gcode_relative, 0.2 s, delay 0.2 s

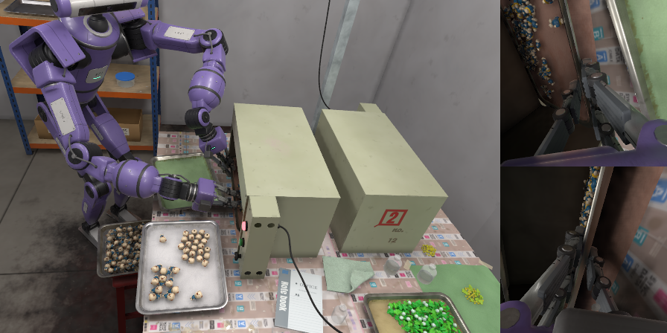R 867 -14 49, 72 65 -25, -19 -16 -97, 12. L 728 96 74, 40 36 -84, -62 -57 -54, 9. Camera 1351 -811 941, -40 68 -61, 80 59 13

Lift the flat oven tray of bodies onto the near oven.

T1 G91 G1 X-10.3 Y-9.5 Z12.5 A2.6 B-2.4 C0.0 S0.0
T2 G91 G1 X-9.5 Y-9.7 Z10.1 A1.0 B-0.8 C-0.2 S0.0
